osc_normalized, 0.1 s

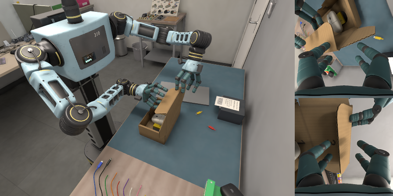R 476 31 985, 100 10 0, 0 0 100, 60, tips 19 -38 131, 19 38 131, -19 38 131, -19 -38 131. L 540 131 997, 0 -45 -89, 40 82 -41, 61, tips 19 38 131, 19 -39 131, -19 -37 131, -19 38 131. Base. Camera 727 -430 1467, -44 60 -67, 83 55 -6

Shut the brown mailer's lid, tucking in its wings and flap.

[-0.006, -0.002, 0.000, 0.000, 0.000, 0.000, -0.08, 0.000, 0.000, 0.000, 0.000, 0.000, 0.000, 0.000, 0.000, 0.000, 0.000, 0.000, 0.000, 0.000, 0.000, 0.000, 0.000, 0.000, 0.000, 0.18, 0.000, 0.000, 0.000, 0.000, 0.000, 0.000, 0.000, 0.000, 0.000, 0.000, 0.000, 0.000, 0.000, 0.000, 0.000]
